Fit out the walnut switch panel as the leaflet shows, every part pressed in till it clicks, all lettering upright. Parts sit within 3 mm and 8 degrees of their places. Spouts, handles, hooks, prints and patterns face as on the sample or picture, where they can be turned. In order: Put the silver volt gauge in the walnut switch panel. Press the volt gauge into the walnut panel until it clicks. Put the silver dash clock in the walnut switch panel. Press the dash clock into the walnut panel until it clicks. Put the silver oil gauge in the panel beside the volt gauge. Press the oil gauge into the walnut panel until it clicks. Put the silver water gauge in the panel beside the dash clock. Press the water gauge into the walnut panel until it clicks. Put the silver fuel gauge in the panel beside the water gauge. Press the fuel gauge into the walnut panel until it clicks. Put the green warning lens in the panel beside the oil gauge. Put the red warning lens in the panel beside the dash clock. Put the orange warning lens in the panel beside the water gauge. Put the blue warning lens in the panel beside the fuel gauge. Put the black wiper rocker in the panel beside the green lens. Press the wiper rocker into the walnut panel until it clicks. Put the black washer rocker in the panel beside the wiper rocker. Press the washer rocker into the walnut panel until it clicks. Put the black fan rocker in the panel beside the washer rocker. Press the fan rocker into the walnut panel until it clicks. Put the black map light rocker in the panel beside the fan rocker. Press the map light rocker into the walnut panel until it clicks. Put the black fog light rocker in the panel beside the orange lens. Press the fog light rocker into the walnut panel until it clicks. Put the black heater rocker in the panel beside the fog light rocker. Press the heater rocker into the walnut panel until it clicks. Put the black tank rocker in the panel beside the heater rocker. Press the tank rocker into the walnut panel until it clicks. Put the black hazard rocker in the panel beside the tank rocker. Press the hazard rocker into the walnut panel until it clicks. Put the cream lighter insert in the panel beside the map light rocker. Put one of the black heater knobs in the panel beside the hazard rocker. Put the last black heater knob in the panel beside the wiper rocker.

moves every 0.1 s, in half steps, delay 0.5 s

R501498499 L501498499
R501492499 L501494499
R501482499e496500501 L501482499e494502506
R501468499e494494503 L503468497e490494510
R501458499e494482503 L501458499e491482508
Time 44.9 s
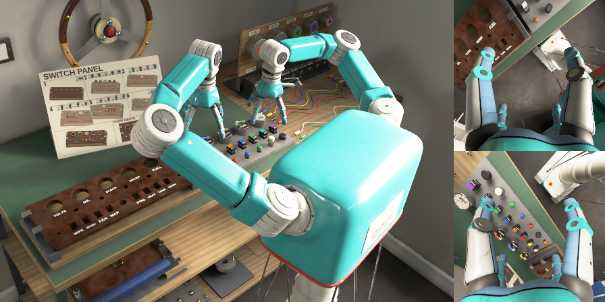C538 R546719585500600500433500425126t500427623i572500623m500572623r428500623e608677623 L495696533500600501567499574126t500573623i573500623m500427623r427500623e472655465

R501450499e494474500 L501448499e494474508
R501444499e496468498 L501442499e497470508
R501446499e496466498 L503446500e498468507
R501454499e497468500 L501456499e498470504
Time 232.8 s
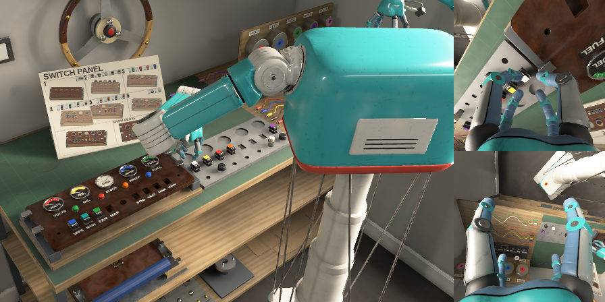C538 R635658611500600500400500491126t500427623i572500623m500572623r428500623e701633599 L486752569502600501424502435035t500524623i524500623m500476623r476500623e468682499

hold
L497514503
L497530506500500503500
L498534504
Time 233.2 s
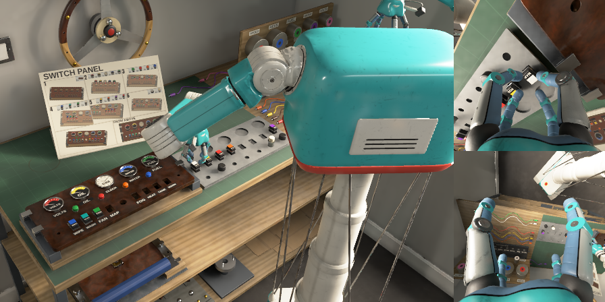C538 R635658610500600500400500491126t500427623i572500623m500572623r428500623e701633599 L489760572501600500424501435035t500524623i524500623m500476623r476500623e472688504

L499528501
L499516499
hold
hold
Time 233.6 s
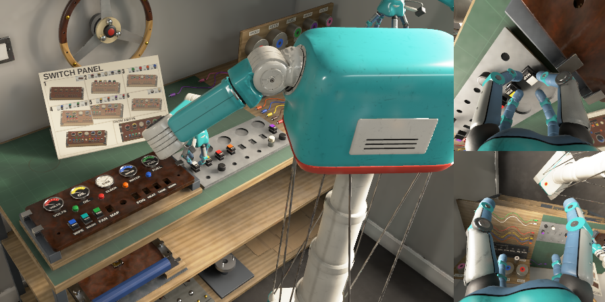C538 R635658610500600500400500491126t500427623i572500623m500572623r428500623e701633600 L489762573501600500424501435035t500524623i524500623m500476623r476500623e472688504

L499496496t500502500
L502484496
L500470494496500504500t500502501
L499464493490500512500
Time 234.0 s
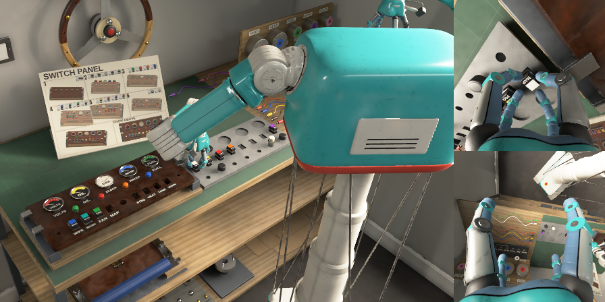C538 R635658611499600500400499491126t500427623i572500623m500572623r428500623e701633600 L489767574499600500424499435034t500523623i524500623m500476623r476500623e474691506

L500476497493500510500t500499500
L499490499497500503500
hold
hold
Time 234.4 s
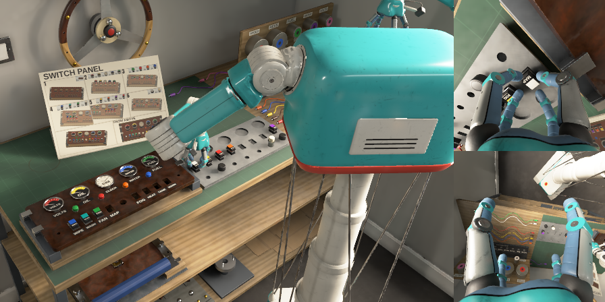C538 R634658611500600500400500491126t500427623i572500623m500572623r428500623e701633600 L489765573499600499424499435035t500525623i524500623m500476623r476500623e474690506

Lt500494500m500506500
hold
hold
Lm500502500
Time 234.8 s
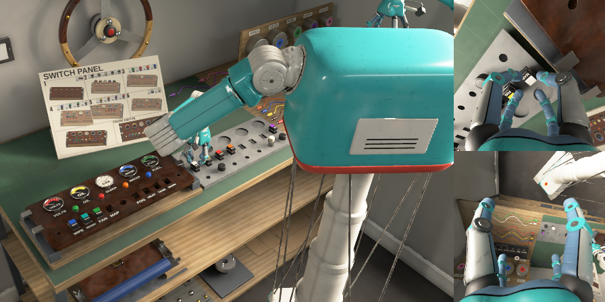C538 R635658611500600500400500491126t500427623i572500623m500572623r428500623e701633599 L489761573493600495424491435035t500524623i524500623m500476623r476500623e472689508

hold
hold
hold
hold
